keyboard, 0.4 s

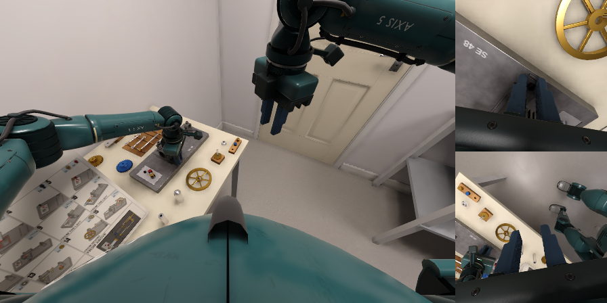R 94 250 289, 0 100 -1, 47 -1 -88, 28. L -195 552 422, -8 100 0, -10 0 -99, 14. Base. Head 0 50. Camera 594, 0 77 64, 100 0 0

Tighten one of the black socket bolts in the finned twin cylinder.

L> w2 q27 x14
